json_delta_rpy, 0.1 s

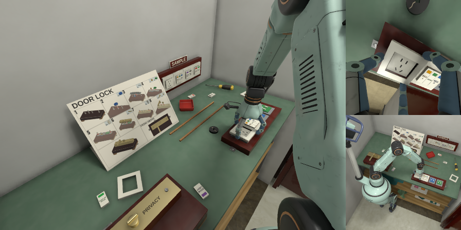R 285 -368 59, 0 0 -100, 7 -100 0, 94, tips 0 -54 147, 49 27 147, -48 27 147. Base. Camera 65 182 547, 65 -48 -60, -63 -77 -6

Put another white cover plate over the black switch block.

{"arm": {"position": {"x": -0.3, "y": -0.5, "z": -3.1}, "grip": 0.56}}
